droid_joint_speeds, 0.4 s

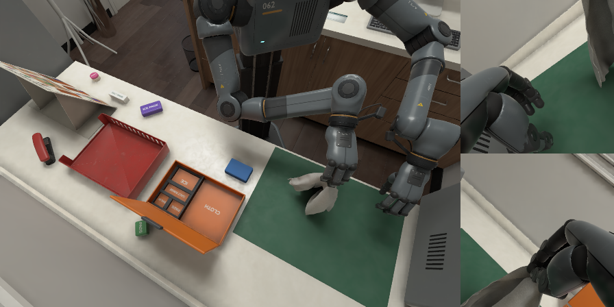R joints 40 7 -46 98 -24 -102 70, 605 -13 240, 34 -14 -93, 84 -39 37, 0, tips 16 47 119, 24 52 124, 6 56 125, -13 48 121. L joints 42 54 -49 96 60 -43 10, 668 157 125, 12 -9 -99, -80 59 -15, 36, tips 17 -21 124, 26 -73 124, 6 -73 125, -15 -72 121. Torso joints 798. Base. Camera 747 -298 800, -45 5 -89, 22 97 -5

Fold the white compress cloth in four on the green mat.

[-0.26, 0.20, 0.06, 0.08, 0.16, 0.22, 0.00, 1.00, 0.000, 0.000, 0.000, 0.000, 0.000, 0.000, 0.000, 0.000, 0.000, 0.000, 0.000, 0.000, 0.01, 0.00, 0.00, 0.00, -0.01, -0.01, 0.01, 0.63, 0.000, 0.000, 0.000, 0.000, 0.000, 0.000, 0.000, 0.000, 0.000, 0.000, 0.000, 0.000, -0.002, 0.000, 0.000, 0.000]
